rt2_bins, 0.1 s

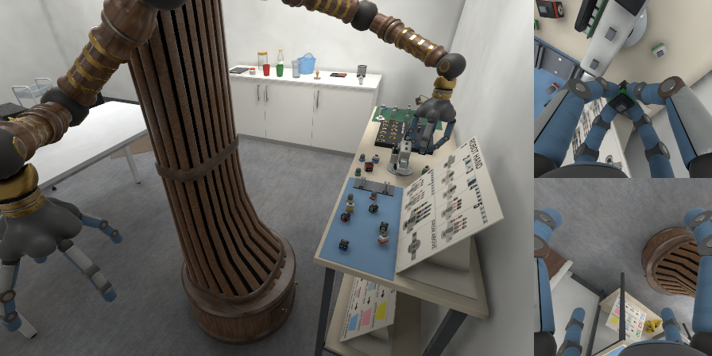R 50 -639 980, 0 0 -100, 0 100 0, 195, tips 0 -110 179, 109 0 179, 0 109 179, -109 0 179. L 703 313 937, -2 -13 -99, 20 97 -13, 23, tips 0 20 178, 20 0 178, 0 -22 178, -19 0 178. Base. Camera 581 -784 1448, -37 74 -56, 90 43 -3

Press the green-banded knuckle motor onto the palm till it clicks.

0 128 128 128 128 128 128 0 128 128 128 128 128 128 128 128 128 128 128 128 116 130 135 129 127 139 244 128 128 128 128 128 128 128 128 128 128 128 128 128 128 128
